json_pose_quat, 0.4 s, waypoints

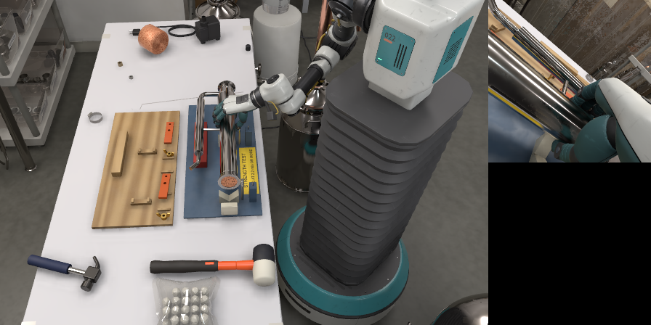R 283 -393 848, 21 -24 -95, 71 -62 32, 36, tips 18 23 124, 21 73 125, 4 74 126, -13 77 121, -28 87 110. Base. Camera 959 404 1870, -45 -48 -76, -73 69 0
{"arm": {"position": [0.283, -0.393, 0.848], "rotation": [0.157, 0.899, 0.405, 0.048], "gripper": 0.036, "thumb": [0.018, 0.023, 0.124], "index": [0.021, 0.073, 0.125], "middle": [0.004, 0.074, 0.126], "ring": [-0.013, 0.077, 0.121], "little": [-0.028, 0.087, 0.110]}, "base": [0.000, 0.000, 0.000]}

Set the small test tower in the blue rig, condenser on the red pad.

{"arm": {"position": [0.286, -0.394, 0.805], "rotation": [0.189, 0.887, 0.420, 0.014], "gripper": 0.021, "thumb": [0.017, 0.049, 0.116], "index": [0.021, 0.058, 0.121], "middle": [0.004, 0.066, 0.123], "ring": [-0.012, 0.074, 0.121]}, "base": [0.000, 0.000, 0.001]}
